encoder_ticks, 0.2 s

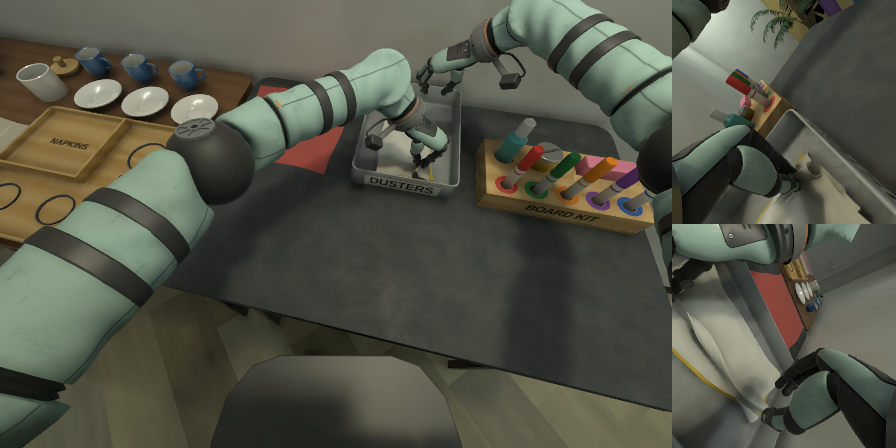R joints 85 49 -60 53 125 -68 -51, 716 -214 92, 31 -8 -95, 23 97 0, 26, tips 13 20 105, 18 58 105, 4 58 105. L joints 95 5 -70 39 129 -66 -46, 560 -181 34, 9 -10 -99, 22 97 -7, 0, tips 10 -30 106, 15 -41 105, 2 -40 106. Torso joints 172. Base. Head 0 49. Camera 183 -2 468, 48 0 -88, 0 -100 0
3017,2605,1363,2646,3473,1274,1465,26,13,20,105,18,58,105,4,58,105,3126,2105,1257,2497,3518,1299,1526,0,10,-30,106,15,-41,105,2,-40,106,172,0,0,2048,2049,2603

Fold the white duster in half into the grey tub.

3017,2605,1363,2646,3472,1274,1465,26,13,20,104,17,59,105,4,59,105,3120,2099,1267,2493,3519,1309,1513,0,14,-50,99,17,-29,100,4,-33,103,172,0,0,2048,2050,2603
